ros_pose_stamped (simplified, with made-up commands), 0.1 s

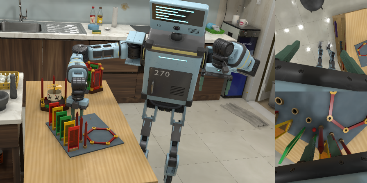R 465 -469 132, 0 0 -100, 2 100 0, 34. L 549 212 460, 0 0 -100, 0 -100 0, 110. Base. Camera 1977 6 1025, -91 -9 -41, -15 98 11
right_pose: {position: {x: 0.4649, y: -0.4686, z: 0.1315}, orientation: {x: 0.008, y: 1.000, z: 0.000, w: 0.002}}
right_gripper: {position: 0.0339}
left_pose: {position: {x: 0.5488, y: 0.2121, z: 0.4598}, orientation: {x: -1.000, y: -0.001, z: 0.000, w: 0.001}}
left_gripper: {position: 0.1100}
base: {forward: 0.0000, left: 0.0000, turn_left: 0.000}

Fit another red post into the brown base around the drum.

right_pose: {position: {x: 0.4649, y: -0.4686, z: 0.1315}, orientation: {x: 0.008, y: 1.000, z: 0.000, w: 0.003}}
right_gripper: {position: 0.0079}
left_pose: {position: {x: 0.5488, y: 0.2121, z: 0.4597}, orientation: {x: -1.000, y: -0.001, z: 0.000, w: 0.001}}
base: {forward: -0.0003, left: 0.0001, turn_left: 0.000}
